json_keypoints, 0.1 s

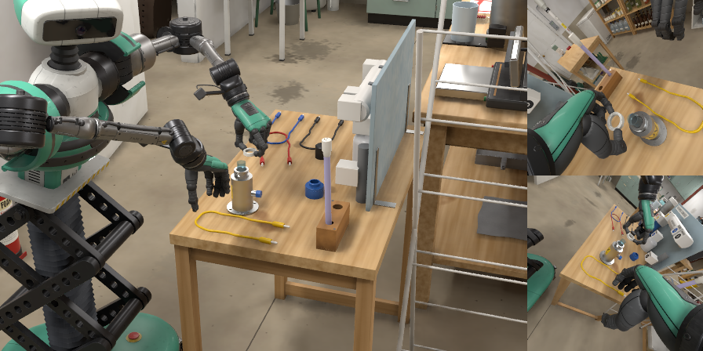R 437 -70 918, 0 -1 -100, 12 99 -1, 59, tips 15 10 124, 21 84 125, 4 84 125, -12 85 122, -27 84 111. L 456 195 907, 1 -1 -100, -89 45 -1, 18, tips 17 -23 106, 17 -69 108, 6 -45 63, -10 -42 56, -22 -41 51. Base. Camera 1074 -1441 1760, -30 83 -46, 94 33 -2
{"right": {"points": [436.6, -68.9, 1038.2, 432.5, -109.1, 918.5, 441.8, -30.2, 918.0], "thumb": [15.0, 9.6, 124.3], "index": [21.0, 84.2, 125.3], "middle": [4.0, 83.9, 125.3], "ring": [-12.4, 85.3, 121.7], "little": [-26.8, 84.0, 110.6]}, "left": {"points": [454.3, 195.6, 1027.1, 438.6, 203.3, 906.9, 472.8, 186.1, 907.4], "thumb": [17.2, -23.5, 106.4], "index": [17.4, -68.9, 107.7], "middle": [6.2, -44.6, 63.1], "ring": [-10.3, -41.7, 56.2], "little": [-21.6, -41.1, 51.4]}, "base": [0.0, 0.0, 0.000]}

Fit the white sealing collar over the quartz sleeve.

{"right": {"points": [436.7, -68.8, 1038.2, 432.7, -109.0, 918.4, 441.9, -30.3, 917.9], "thumb": [15.1, 9.6, 124.3], "index": [20.9, 84.0, 125.3], "middle": [4.1, 84.1, 125.3], "ring": [-12.5, 85.7, 121.7], "little": [-27.9, 87.9, 109.5]}, "left": {"points": [438.4, 174.7, 1021.8, 428.6, 179.9, 901.7, 448.8, 168.3, 901.8], "thumb": [17.5, -25.4, 105.8], "index": [18.1, -63.7, 106.1], "middle": [6.2, -44.7, 63.1], "ring": [-10.5, -42.0, 55.8], "little": [-21.2, -41.1, 51.4]}, "base": [-0.1, 0.1, 0.000]}
